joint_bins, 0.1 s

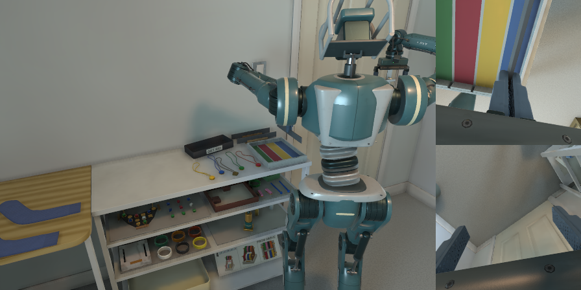R joints 138 58 -116 109 -62 98 -133, 391 -280 376, 0 0 -100, 0 100 0, 110. L joints 104 37 -119 109 -86 67 92, 427 152 138, 0 0 -100, 40 -91 0, 3. Torso joints 433. Base. Camera -1119 322 779, 90 12 -42, 11 -99 -4

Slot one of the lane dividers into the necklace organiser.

128 128 128 128 128 128 128 255 123 129 125 126 121 123 129 1 128 128 128 128
